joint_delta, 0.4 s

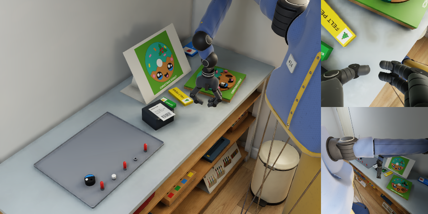R joints 92 93 -132 139 -64 -30 -28, 282 -489 69, -2 -2 -100, -92 38 1, 20, tips 0 -22 159, 15 21 160, -15 21 160. Torso joints 853. Camera 852 949 1276, -18 -76 -63, -98 22 1

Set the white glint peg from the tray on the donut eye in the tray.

R435354576489491519640499t500500500i500500500m500500500 T502
